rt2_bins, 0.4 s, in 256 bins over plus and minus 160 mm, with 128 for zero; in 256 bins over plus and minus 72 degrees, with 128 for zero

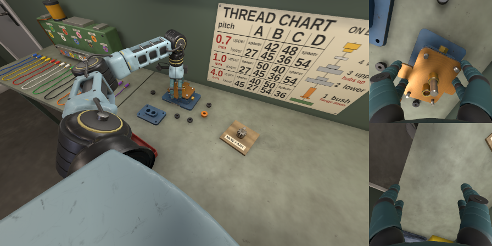R 377 -248 269, -2 0 -100, 66 75 -1, 112, tips 19 -66 131, 19 66 131, -19 66 131, -19 -66 131. L 464 491 64, 0 1 -100, 74 67 0, 108, tips 20 63 131, 19 -61 131, -19 -53 132, -19 52 132. Base. Head 47 52. Camera 105 57 513, 41 44 -80, 73 -68 0

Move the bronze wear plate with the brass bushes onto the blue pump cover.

0 128 128 128 128 128 128 0 128 128 128 128 128 128 128 128 128 128 128 128 127 128 159 128 128 128 41 128 128 128 128 128 128 128 128 128 128 128 128 128 128 128 128 128
